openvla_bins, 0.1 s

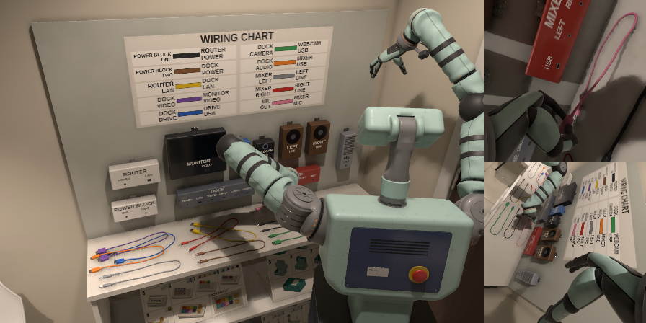R 497 -299 1208, 32 54 77, -92 -1 39, 81, tips 13 -10 103, 18 89 104, 3 90 105. L 94 174 1457, -35 86 37, 25 47 -85, 2, tips 14 -28 90, 15 -48 92, 6 -37 54. Base. Camera 921, 1 -88 -48

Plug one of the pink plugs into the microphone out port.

128 128 128 128 128 128 255 128 128 128 128 128 128 128 128 128 132 115 116 129 130 128 0 128 128 128 128 128 128 128 128 128 128 128 128
